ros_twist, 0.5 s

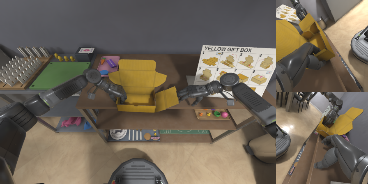R 440 -271 865, 2 24 -97, 8 97 24, 84, tips 15 -3 124, 21 96 125, 4 96 125, -13 98 122, -28 97 106. L 457 116 845, 0 0 -100, 1 100 0, 6, tips 15 -38 124, 21 -58 125, 4 -60 124, -12 -60 121, -27 -60 109. Base. Head 0 49. Camera 83 -1 1395, 63 1 -77, 1 -100 0

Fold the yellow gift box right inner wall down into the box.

right_twist: {linear: {x: 0.006, y: 0.141, z: 0.071}, angular: {x: 0.34, y: -0.04, z: -0.01}}
right_gripper: {position: 0.085}
right_thumb: {thumb_x: 0.000, thumb_y: 0.000, thumb_z: 0.000}
right_index: {index_x: 0.000, index_y: 0.000, index_z: 0.000}
right_middle: {middle_x: -0.002, middle_y: 0.000, middle_z: 0.000}
right_ring: {ring_x: 0.000, ring_y: 0.000, ring_z: 0.000}
right_little: {little_x: 0.000, little_y: 0.000, little_z: 0.000}
left_twist: {linear: {x: 0.000, y: 0.000, z: 0.000}, angular: {x: 0.00, y: 0.00, z: 0.00}}
left_gripper: {position: 0.000}
left_thumb: {thumb_x: 0.000, thumb_y: 0.000, thumb_z: 0.000}
left_index: {index_x: 0.000, index_y: 0.000, index_z: 0.000}
left_middle: {middle_x: 0.000, middle_y: 0.000, middle_z: 0.000}
left_ring: {ring_x: 0.000, ring_y: 0.000, ring_z: 0.000}
left_little: {little_x: 0.000, little_y: 0.000, little_z: 0.000}
cmd_vel: {linear: {x: 0.000, y: 0.000}, angular: {z: 0.000}}
head: {pan: 0.00, tilt: 0.00}
